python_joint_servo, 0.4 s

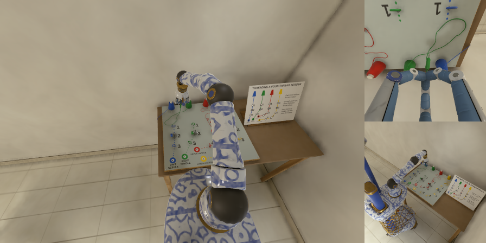R joints 11 61 35 62 -39 53 -33, 722 67 932, 25 1 -97, 50 86 14, 0, tips 0 -6 135, 7 4 135, -6 4 136. Torso joints 578. Base. Head -6 51. Camera 15 143 1596, 62 -7 -78, -11 -99 0
arm.servo_j([0.186, 1.057, 0.608, 1.081, -0.685, 0.923, -0.576])
arm.gripper.move(0.000)
arm.move_thumb(0.000, -0.006, 0.135)
arm.move_index(0.007, 0.004, 0.135)
arm.move_middle(-0.006, 0.004, 0.136)
torso.move(0.578)
base.move(0.000, 0.000, 0.000)
head.move(-0.113, 0.897)

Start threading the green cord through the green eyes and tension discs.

arm.servo_j([0.223, 1.112, 0.599, 1.072, -0.695, 0.881, -0.643])
arm.gripper.move(0.001)
arm.move_thumb(0.000, 0.001, 0.130)
arm.move_index(-0.002, -0.001, 0.129)
arm.move_middle(0.004, -0.003, 0.128)
head.move(-0.111, 0.897)
